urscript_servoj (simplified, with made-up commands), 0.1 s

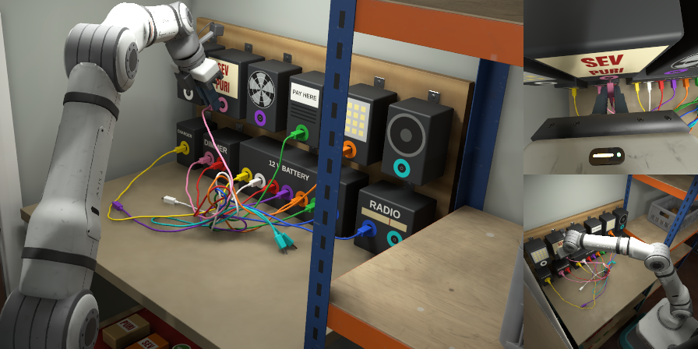R joints -36 31 67 -20 59 42, 665 359 209, 50 1 -87, 1 -100 0, 11. Torso joints 341. Camera -289 -744 667, 65 64 -40, 71 -70 4
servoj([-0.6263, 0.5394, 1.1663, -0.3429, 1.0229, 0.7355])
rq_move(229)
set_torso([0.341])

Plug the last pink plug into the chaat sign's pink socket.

servoj([-0.6166, 0.5628, 1.1260, -0.3282, 1.0405, 0.7147])
rq_move(254)
